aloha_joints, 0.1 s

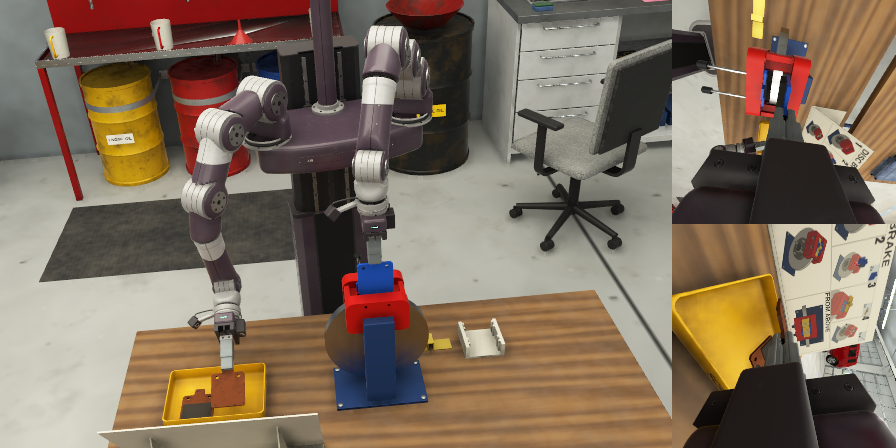R joints 47 96 39 57 -35 -74 -97, 416 -388 92, 89 -15 -42, 42 -8 91, 5. L joints -27 53 -4 88 0 42 108, 492 -30 389, 1 0 -100, 99 -17 1, 5. Torso joints 930. Base. Camera 1743 -353 1311, -83 16 -54, 23 97 -6
[-0.470, 0.926, -0.077, 1.541, -0.006, 0.741, 1.879, 0.05, 0.819, 1.676, 0.677, 0.986, -0.612, -1.295, -1.688, 0.05, 0.930, 0.000, 0.000, 0.000]

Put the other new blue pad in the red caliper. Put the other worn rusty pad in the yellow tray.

[-0.468, 0.956, -0.070, 1.519, -0.006, 0.726, 1.877, 0.00, 0.839, 1.758, 0.633, 0.912, -0.629, -1.275, -1.669, 0.00, 0.930, 0.000, 0.000, 0.000]
